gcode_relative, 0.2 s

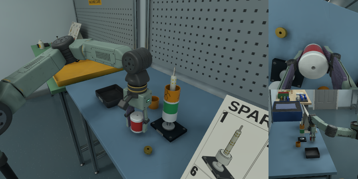R 680 -49 37, 0 0 -100, -54 84 0, 51. Base. Camera 536 -465 429, 27 83 -49, 95 -32 -2

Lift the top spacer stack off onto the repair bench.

G91 G1 X-0.4 Y-0.1 Z-11.0 A0.0 B0.0 C0.0 S45.9
